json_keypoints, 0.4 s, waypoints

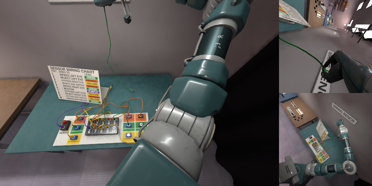R 638 -467 616, 75 -54 -39, 59 80 2, 3, tips 13 33 124, 16 57 126, 7 45 63, -10 44 55, -22 42 51. Base. Head -53 55. Camera 96 -64 750, 35 -45 -82, -80 -61 0
{"arm": {"points": [548.7, -402.4, 662.1, 631.5, -476.5, 615.4, 645.2, -457.9, 615.8], "thumb": [13.0, 32.7, 124.0], "index": [15.8, 56.9, 126.3], "middle": [6.6, 44.7, 62.8], "ring": [-10.0, 43.5, 55.3], "little": [-22.2, 42.3, 50.8]}, "base": [0.0, 0.0, 0.000], "head": [-0.919, 0.957]}

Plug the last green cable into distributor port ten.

{"arm": {"points": [580.6, -393.6, 711.8, 661.6, -473.6, 672.4, 674.4, -458.2, 672.8], "thumb": [15.0, 46.5, 119.5], "index": [17.8, 42.9, 121.3], "middle": [6.6, 44.7, 62.9], "ring": [-10.1, 43.6, 55.1], "little": [-21.9, 42.3, 51.0]}, "base": [0.0, 0.1, 0.000], "head": [-0.919, 0.955]}
